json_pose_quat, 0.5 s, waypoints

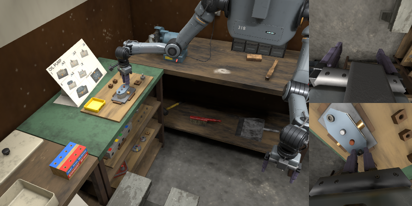R 264 -708 94, 0 0 -100, -33 -94 0, 20. L 579 276 162, 0 0 -100, 0 -100 0, 94. Base. Camera 1337 219 1044, -65 -43 -63, -52 85 -5
{"right": {"position": [0.264, -0.708, 0.094], "rotation": [0.002, 0.986, -0.167, 0.001], "gripper": 0.020}, "left": {"position": [0.579, 0.276, 0.162], "rotation": [0.000, 1.000, 0.000, 0.000], "gripper": 0.094}, "base": [0.000, 0.000, 0.000]}

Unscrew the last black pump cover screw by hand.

{"right": {"position": [0.269, -0.706, 0.106], "rotation": [0.000, 0.764, -0.645, 0.001]}}
